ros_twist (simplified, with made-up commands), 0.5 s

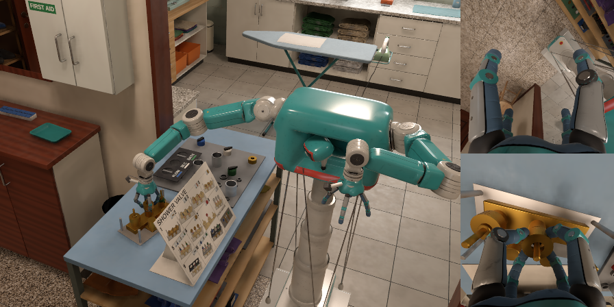R 366 -671 88, 1 1 -100, -72 69 0, 38, tips 0 -25 122, 26 0 122, 0 27 122, -26 0 122. L 396 140 391, 0 0 -100, 0 -100 0, 126, tips 0 73 123, 73 0 123, 0 -73 123, -73 0 123. Base. Camera 1598 232 1348, -77 -33 -55, -41 91 2

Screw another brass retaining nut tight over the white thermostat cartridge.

right_twist: {linear: {x: 0.000, y: 0.000, z: -0.029}, angular: {x: 0.00, y: 0.00, z: 0.00}}
right_gripper: {position: 0.023}
right_thumb: {thumb_x: 0.000, thumb_y: 0.000, thumb_z: 0.000}
right_index: {index_x: 0.000, index_y: 0.000, index_z: 0.000}
right_middle: {middle_x: 0.000, middle_y: 0.000, middle_z: 0.000}
right_ring: {ring_x: 0.000, ring_y: 0.000, ring_z: 0.000}
left_twist: {linear: {x: 0.000, y: 0.000, z: 0.000}, angular: {x: 0.00, y: 0.00, z: 0.00}}
left_gripper: {position: 0.126}
left_thumb: {thumb_x: 0.000, thumb_y: 0.000, thumb_z: 0.000}
left_index: {index_x: 0.000, index_y: 0.000, index_z: 0.000}
left_middle: {middle_x: 0.000, middle_y: 0.000, middle_z: 0.000}
left_ring: {ring_x: 0.000, ring_y: 0.000, ring_z: 0.000}
cmd_vel: {linear: {x: 0.000, y: 0.000}, angular: {z: 0.000}}
